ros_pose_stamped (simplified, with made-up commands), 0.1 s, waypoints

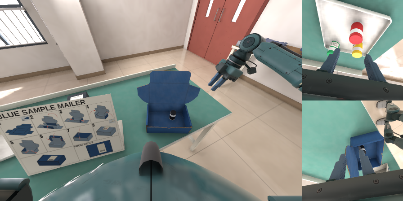R 533 -315 236, -2 33 -94, -100 3 3, 30. L 275 783 117, 42 25 -87, -50 87 0, 58. Base. Head 0 46. Camera 110 0 566, 70 0 -72, 0 -100 0
right_pose: {position: {x: 0.5330, y: -0.3153, z: 0.2357}, orientation: {x: -0.686, y: 0.708, z: 0.128, w: 0.108}}
right_gripper: {position: 0.0301}
left_pose: {position: {x: 0.2751, y: 0.7830, z: 0.1171}, orientation: {x: -0.249, y: 0.935, z: 0.066, w: 0.243}}
left_gripper: {position: 0.0576}
base: {forward: 0.0000, left: 0.0000, turn_left: 0.000}
head: {pan: 0.000, tilt: 0.801}

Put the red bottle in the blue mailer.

right_pose: {position: {x: 0.5333, y: -0.3157, z: 0.2362}, orientation: {x: -0.686, y: 0.708, z: 0.128, w: 0.108}}
left_pose: {position: {x: 0.2753, y: 0.7835, z: 0.1071}, orientation: {x: -0.246, y: 0.936, z: 0.065, w: 0.241}}
base: {forward: -0.0003, left: -0.0001, turn_left: 0.000}
